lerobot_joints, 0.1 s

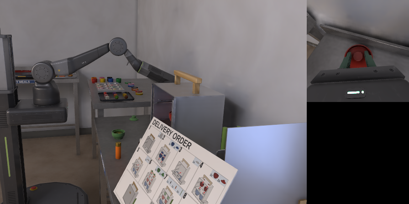R joints 10 77 38 45 34 115, 882 -100 840, 65 29 -71, 41 -91 0, 41. Torso joints 508. Base. Camera 226 -1624 1306, 27 93 -24, 96 -27 3
{"j1.pos": 9.8, "j2.pos": 76.5, "j3.pos": 38.2, "j4.pos": 45.0, "j5.pos": 33.8, "j6.pos": 115.1, "grip.pos": 37, "t1.pos": 507.9, "forward.pos": 0.0, "left.pos": 0.0, "turn_left.pos": 0.0}

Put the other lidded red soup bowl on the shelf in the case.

{"j1.pos": 10.1, "j2.pos": 75.0, "j3.pos": 39.9, "j4.pos": 45.6, "j5.pos": 33.8, "j6.pos": 114.3, "grip.pos": 73, "t1.pos": 508.0, "forward.pos": 0.0, "left.pos": -0.1, "turn_left.pos": 0.0}
